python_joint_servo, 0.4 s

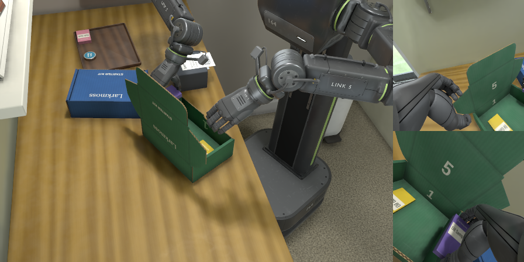R joints 92 42 -101 116 53 -74 82, 514 -114 111, -6 0 -100, 100 -1 -6, 77, tips 13 -4 104, 17 86 105, 3 85 105, -10 85 102, -24 81 90. L joints 107 56 -96 104 91 -52 52, 559 152 265, -6 -42 -91, -99 14 0, 36, tips 12 -15 104, 18 -64 105, 4 -64 105, -10 -64 102, -23 -66 92. Torso joints 708. Base. Camera 1058 618 958, -45 -50 -74, -75 66 1
right.servo_j([1.607, 0.733, -1.757, 2.028, 0.927, -1.297, 1.440])
right.gripper.move(0.077)
right.move_thumb(0.013, -0.004, 0.104)
right.move_index(0.017, 0.086, 0.105)
right.move_middle(0.003, 0.085, 0.105)
right.move_ring(-0.010, 0.085, 0.102)
right.move_little(-0.024, 0.081, 0.090)
left.servo_j([1.860, 0.977, -1.679, 1.823, 1.595, -0.913, 0.900])
left.gripper.move(0.036)
left.move_thumb(0.012, -0.015, 0.104)
left.move_index(0.018, -0.064, 0.105)
left.move_middle(0.004, -0.064, 0.105)
left.move_ring(-0.010, -0.064, 0.102)
left.move_little(-0.023, -0.066, 0.092)
torso.move(0.708)
base.move(0.000, 0.000, 0.000)

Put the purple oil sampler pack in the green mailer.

right.servo_j([1.573, 0.477, -1.920, 1.877, 0.761, -1.221, 1.670])
right.gripper.move(0.062)
right.move_thumb(0.012, 0.013, 0.105)
right.move_index(0.017, 0.075, 0.107)
right.move_middle(0.003, 0.081, 0.105)
right.move_ring(-0.011, 0.083, 0.103)
left.servo_j([1.862, 0.976, -1.679, 1.823, 1.597, -0.914, 0.900])
